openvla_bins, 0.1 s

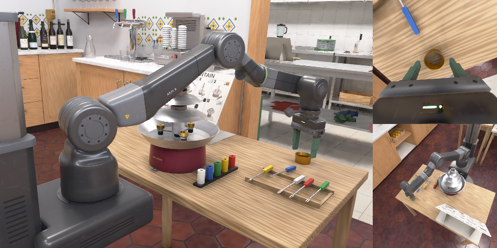R 417 93 1183, -4 96 29, -44 -27 86, 75. Base. Camera 1219, 3 -96 -29

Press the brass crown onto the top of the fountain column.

128 133 130 128 128 128 174 128 128 128
